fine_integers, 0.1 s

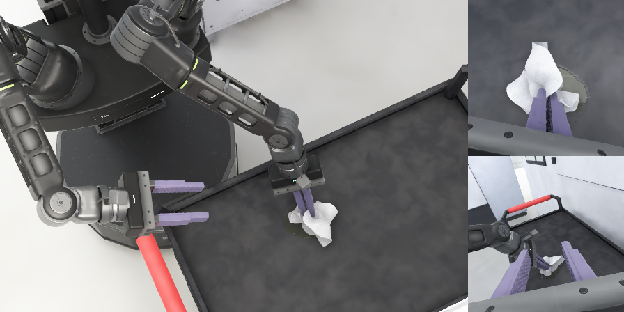R 592 18 1165, 25 89 -38, 96 -27 0, 49. L 611 251 872, 43 6 -90, -27 -95 -19, 4. Camera 1101 -72 2539, -38 13 -92, 42 91 -5
59204,1822,116462,-17231,-13072,-11636,4914,61108,25126,87174,-29093,4630,-6417,389

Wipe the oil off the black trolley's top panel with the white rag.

59189,1713,116481,-17243,-13072,-11632,4914,60674,22318,86780,-28751,2823,-6714,542
